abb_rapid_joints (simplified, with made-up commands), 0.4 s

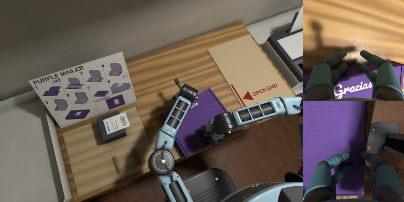R joints 116 20 -107 109 -70 76 76, 386 -16 59, 1 0 -100, -99 -10 -1, 24, tips 19 -16 129, 19 24 131, -19 25 131, -19 -12 128. L joints 95 13 -95 64 -91 70 -31, 620 13 42, 28 -18 -94, 9 -97 21, 30, tips 19 23 131, 19 -23 131, -19 -23 131, -19 23 131. Torso joints 548. Base. Camera 292 326 1030, 35 -14 -93, -38 -92 0
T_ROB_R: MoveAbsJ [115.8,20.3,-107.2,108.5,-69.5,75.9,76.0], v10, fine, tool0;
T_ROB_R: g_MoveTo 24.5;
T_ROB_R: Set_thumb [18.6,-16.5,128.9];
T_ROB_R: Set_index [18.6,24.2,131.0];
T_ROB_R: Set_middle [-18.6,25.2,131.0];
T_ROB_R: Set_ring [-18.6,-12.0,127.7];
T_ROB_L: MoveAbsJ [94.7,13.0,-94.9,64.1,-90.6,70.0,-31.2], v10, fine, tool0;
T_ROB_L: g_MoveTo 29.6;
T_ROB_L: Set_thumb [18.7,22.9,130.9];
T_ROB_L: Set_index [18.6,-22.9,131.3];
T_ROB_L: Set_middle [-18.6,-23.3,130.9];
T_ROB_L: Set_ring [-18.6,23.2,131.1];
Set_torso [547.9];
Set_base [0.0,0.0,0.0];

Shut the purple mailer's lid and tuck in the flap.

T_ROB_R: MoveAbsJ [115.9,20.3,-107.1,108.1,-69.8,75.9,75.9], v10, fine, tool0;
T_ROB_R: g_MoveTo 26.1;
T_ROB_R: Set_thumb [18.6,-21.5,130.9];
T_ROB_R: Set_index [18.6,21.2,131.0];
T_ROB_R: Set_middle [-18.6,19.8,131.0];
T_ROB_R: Set_ring [-18.6,-22.0,130.7];
T_ROB_L: MoveAbsJ [95.1,13.2,-94.9,64.9,-90.5,70.4,-30.1], v10, fine, tool0;
T_ROB_L: g_MoveTo 30.2;
T_ROB_L: Set_thumb [18.7,23.2,130.8];
T_ROB_L: Set_index [18.6,-23.6,131.1];
T_ROB_L: Set_middle [-18.6,-21.2,130.9];
T_ROB_L: Set_ring [-18.6,23.1,131.1];
Set_base [0.1,-0.1,0.0];
